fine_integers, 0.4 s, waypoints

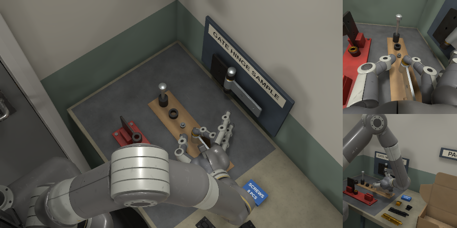R 492 -11 74, 23 89 -39, 97 -20 12, 18, tips 0 -23 176, 30 124 157, 0 19 178, -30 124 158. Camera 157 -364 1227, 26 35 -90, 79 -61 -1
49180,-1117,7426,-16527,-14546,-12101,1839,0,-2259,17592,3034,12427,15698,0,1910,17766,-3034,12354,15811

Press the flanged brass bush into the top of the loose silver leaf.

49189,-879,5700,-16789,-14620,-11737,2354,0,-2300,17604,3034,12436,15688,0,2410,18066,-3034,12418,15734
